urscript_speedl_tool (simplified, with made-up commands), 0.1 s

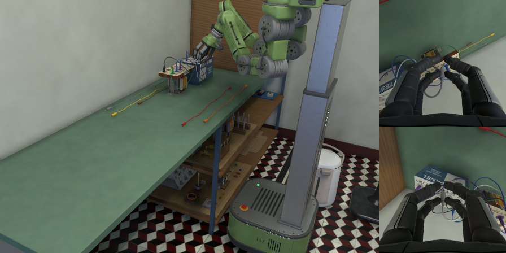R 172 506 2139, -15 94 30, -19 27 -94, 3, tips 18 -10 147, 18 10 147, -18 11 147, -18 -11 147. L 67 515 1875, -52 86 0, -66 -40 -64, 3, tips 18 9 147, 18 -10 147, -18 -11 147, -18 11 147. Base. Camera 742, 1 44 90, 100 -3 0

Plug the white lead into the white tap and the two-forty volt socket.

right: speedl(in_tool([-0.106, -0.076, -0.016, -0.51, -0.13, 0.14]), a=5)
right: rq_move(249)
right: set_thumb([0.000, 0.000, 0.000])
right: set_index([0.000, 0.000, 0.000])
right: set_middle([0.000, 0.000, 0.000])
right: set_ring([0.000, 0.000, 0.000])
left: speedl(in_tool([-0.189, -0.109, -0.013, 0.46, 0.20, -0.46]), a=5)
left: rq_move(249)
left: set_thumb([0.000, 0.000, 0.000])
left: set_index([0.000, 0.000, 0.000])
left: set_middle([0.000, 0.010, -0.005])
left: set_ring([0.000, 0.000, 0.000])
set_base([0.000, 0.000, 0.00])
